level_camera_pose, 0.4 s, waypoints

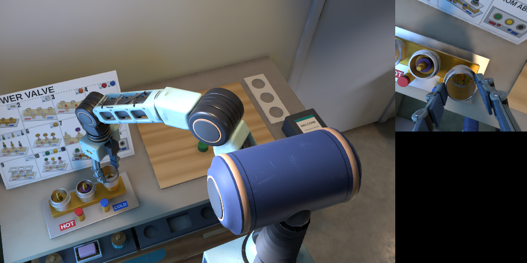R -219 1064 664, 0 100 0, 52 0 86, 51. Base. Camera 1193, 4 79 61, 100 -5 0
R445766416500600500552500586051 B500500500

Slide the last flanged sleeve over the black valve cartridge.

R445767416500600500552500585045
